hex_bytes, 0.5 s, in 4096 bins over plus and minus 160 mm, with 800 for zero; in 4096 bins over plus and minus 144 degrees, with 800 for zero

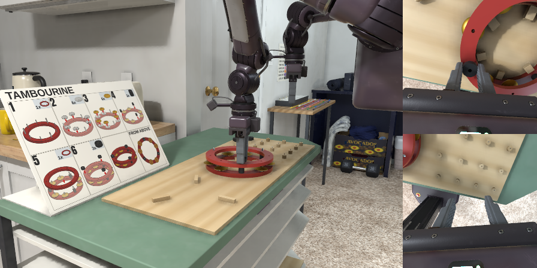R 316 138 1188, 0 100 0, 22 0 97, 51. L 113 268 909, 0 100 0, 36 0 93, 24. Base. Camera 334, 0 22 98, 100 0 0

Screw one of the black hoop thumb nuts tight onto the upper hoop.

8008008008008008008957FB80B8028008007FFAD8800800800
